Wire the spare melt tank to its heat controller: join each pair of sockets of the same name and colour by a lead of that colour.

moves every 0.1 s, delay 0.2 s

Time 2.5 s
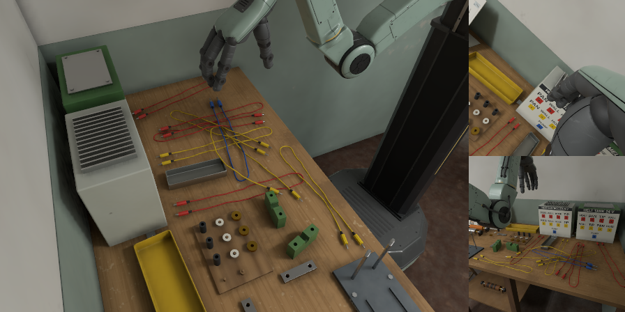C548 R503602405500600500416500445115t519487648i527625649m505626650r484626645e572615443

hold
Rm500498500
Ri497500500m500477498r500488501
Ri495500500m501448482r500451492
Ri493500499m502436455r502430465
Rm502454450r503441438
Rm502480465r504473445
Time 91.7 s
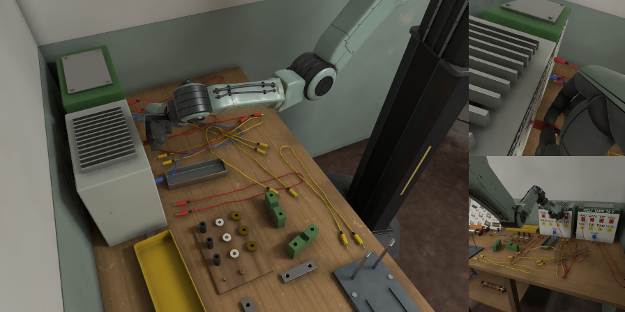C548 R441662411466593488466499594000t521544628i524568631m508554576r487552568e548625434

R489500495
R488500494t505524486
R489500495
R488500494
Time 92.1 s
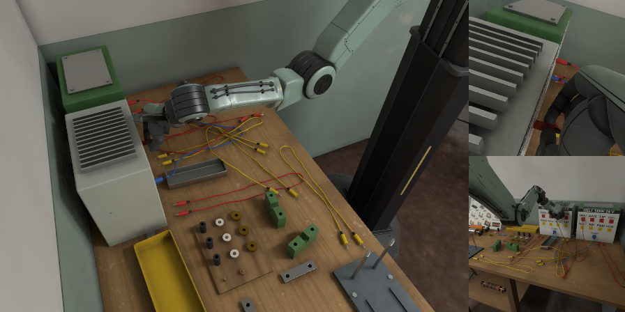C548 R440662410466593488466499594000t520544628i524568631m508554576r487552568e546624433

hold
R489500495
hold
hold
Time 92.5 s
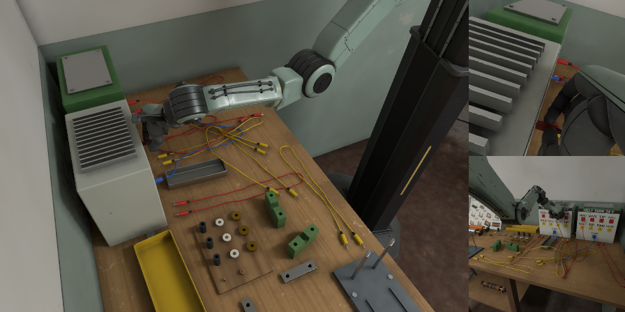C548 R439662410465593488466499594000t518544628i524568631m508554576r487552568e545622433

R495500498
R499500500
R500500500
R501500501
hold
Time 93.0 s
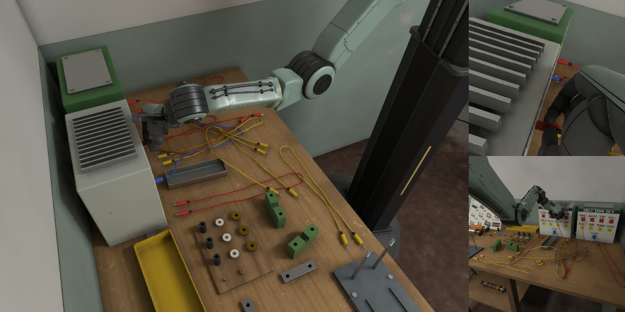C548 R439662410465593488466499594000t518544628i524568631m508554576r487552568e546624433

Rt506522487i505478485r500500499
Rt505518490i504481488m500501499
Rt504514493i503485491m500501498r499501498
Rt503509495i502490494r500501499
R501499501t501503498i500496498m500499500r500500501
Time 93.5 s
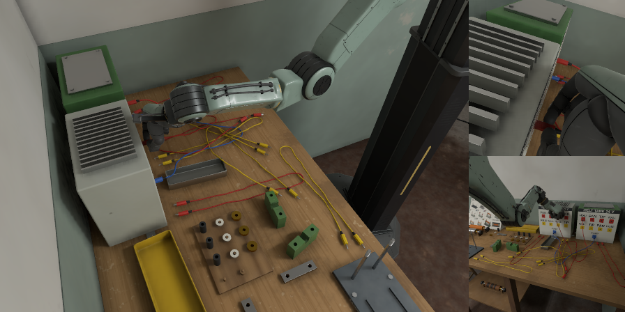C548 R440662410465593488466499594000t519544628i525568631m508555575r487552567e547624433

R502496501t499500500i499500500m500499502
R507489503t499500500i499501500
R513483508t503501500i500498499m499498515r500496513
R521487520t503504498i500495497m500499512r500496510
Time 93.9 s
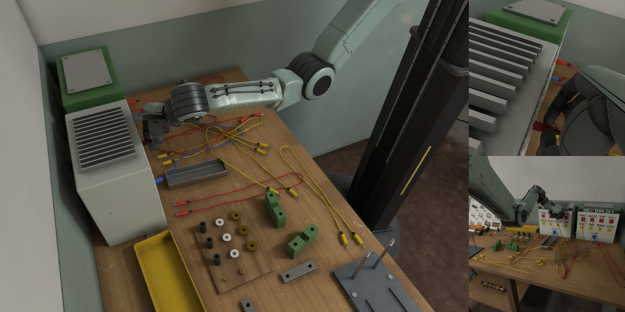C548 R441660411466593488466499594000t519543629i525568632m508554576r486552567e547625434

R524498534t503505498i501494497m500500505r500499504
R514509543499499500500t500501500i500499500m500501504r500500503
R501517546499499501500t500502501i500498501
R490522546499499502500t500503501
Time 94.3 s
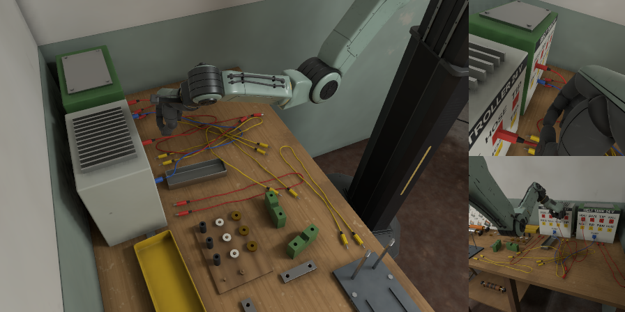C548 R449657421465593487465500594000t522546627i525564629m508553585r486549576e553632439

R484525543
R484532534500499500500t501500500
R485541525t501501499i501497499m500500497r500500498
R487547514501499498500m500499496r500500496
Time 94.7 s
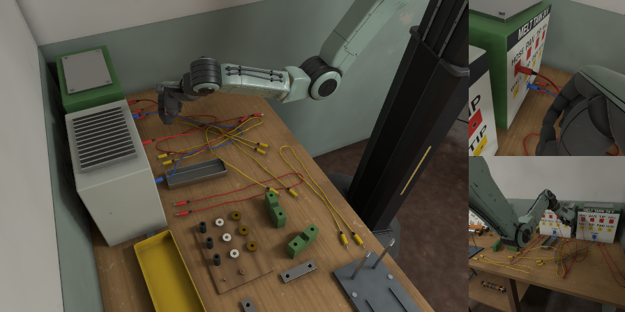C548 R444668441464592485464501593000t522548629i525564631m508553590r487549579e557638451

R489549504501500497500t500502499
R491547500501500498500i500498499m500500496r500500497
R494543499501500499500r500501498
R497533499m500501497r500501498
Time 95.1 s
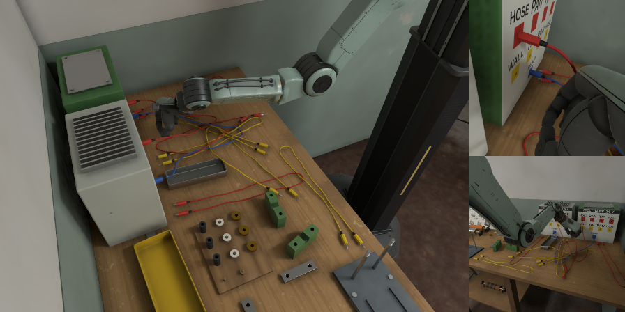C548 R439688446468594486463501593000t523547629i526562631m508552586r487549576e555637454

R500523499
R500515499500500500500
R500510501
R497505509
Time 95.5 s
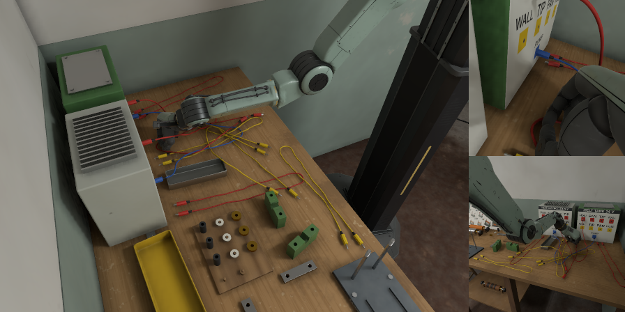C548 R438702446468594487463501593000t522547629i525562631m508553582r487550574e552635453

R495502519t501505498i501496497
R493501526t501507497i501493496m500500498r500501498
R492500527t501505498i501495498m500500496r500501497
R496492517t500504498i500497498r500501497
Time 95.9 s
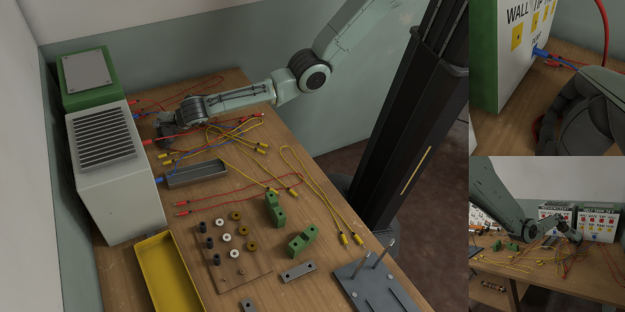C548 R436704452468594487463501593000t522548628i526562630m508553582r487550573e550634454

R503483503500500501500i501497498r500500498
R514480487499500504500t500501499i500500499m500500501r500499501
R523481473498501507500t500495500i499507500m500498505r500498506
R526484469497501509500t500492500i498511500m500499509r500499507
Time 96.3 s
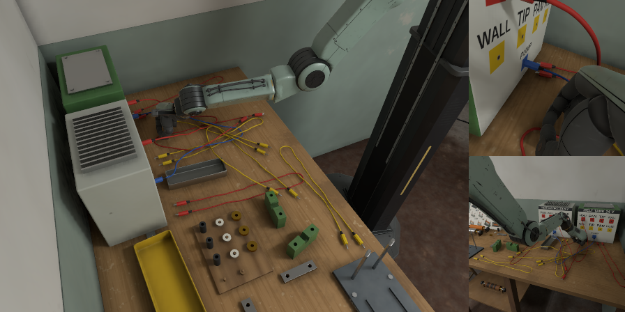C548 R435699457467593486463501593000t522548628i525562630m508553579r486551570e551635458

R523488471497501509500t500492501r500499507
R516493477497501506500i499506500m500501505
R510496485498500504500t500498500
R505498493499500502500i500501500m500501502r500500501
